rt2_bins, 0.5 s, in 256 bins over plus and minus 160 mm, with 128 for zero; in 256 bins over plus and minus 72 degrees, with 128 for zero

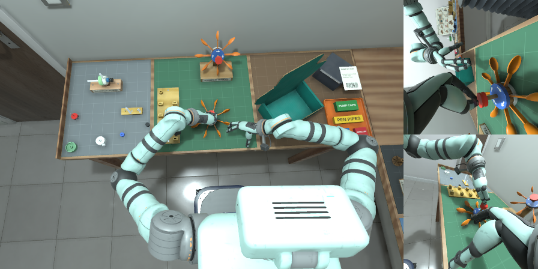R 386 -10 81, -28 27 -92, 69 72 0, 81, tips 12 -10 103, 18 89 104, 4 89 106. L 493 95 89, 61 -26 -75, 34 94 -4, 0, tips 12 -36 103, 14 -45 105, 5 -37 58. Base. Camera 161 147 967, 27 -1 -96, -5 -100 0

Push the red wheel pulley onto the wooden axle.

0 127 128 153 128 128 128 0 128 128 128 128 128 128 128 128 128 106 137 152 128 128 128 71 127 164 128 127 92 127 128 128 132 128 128 128
